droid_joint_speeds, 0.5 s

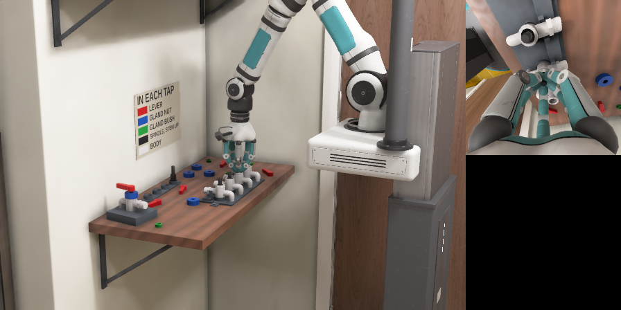R joints 4 26 124 0 29 62, 486 -33 69, 1 0 -100, 39 -92 1, 6, tips 0 -11 147, 12 -3 147, 7 9 146, -6 9 147, -10 -3 147. Torso joints 705. Base. Camera -485 1873 666, 45 -86 -25, -89 -46 0

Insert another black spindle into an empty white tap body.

[0.00, 0.01, 0.00, 0.00, 0.00, 0.00, 0.94, -0.002, -0.021, 0.010, 0.016, -0.004, 0.008, 0.013, 0.020, 0.012, -0.012, 0.025, 0.013, -0.025, -0.007, 0.013, 0.000, 0.000, 0.000, 0.000]
